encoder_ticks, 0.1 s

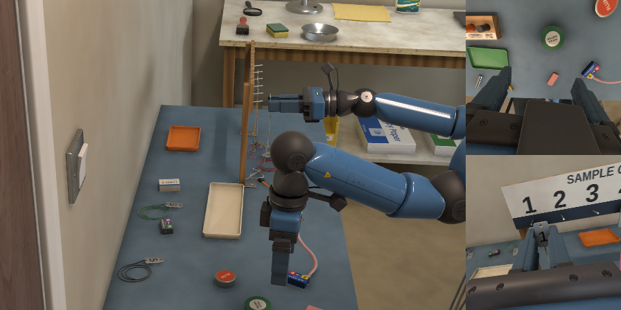R joints 2 -6 102 46 -15 134, 620 -192 1010, 99 15 -6, 15 -99 0, 20. L joints 19 21 94 0 -115 -19, 520 369 941, 0 0 -100, 0 -100 0, 94. Torso joints 724. Base. Camera 431 1511 1737, 15 -88 -45, -98 -18 4
2068,1984,3213,2575,1880,3571,20,2267,2284,3123,2048,737,1829,94,724,0,0,2048

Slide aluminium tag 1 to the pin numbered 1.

2037,1996,3201,2473,1894,3674,12,2266,2285,3122,2047,738,1830,94,724,0,0,2048
